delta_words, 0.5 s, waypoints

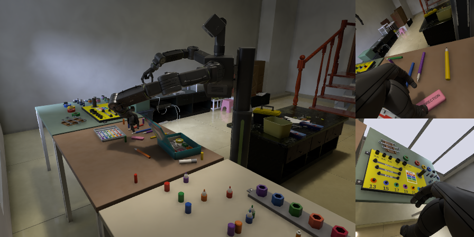R -226 300 1784, 0 100 0, -100 0 3, 44, tips 13 11 104, 20 67 105, 5 68 105, -9 34 55, -18 33 50. L -229 455 1212, 20 98 -6, -28 0 -96, 24, tips 13 -14 104, 13 -64 105, 5 -37 62, -8 -34 55, -18 -32 50. Base. Camera 517, 0 31 95, 100 0 0

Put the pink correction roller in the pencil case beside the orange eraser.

R right 0 open 1t500500500i500500500m500499500r500500500l500500500 L right 11 down 49 near 4 tipaway 0 close 1t501500500i500500500m500500499r500500500l500500499 B500500500
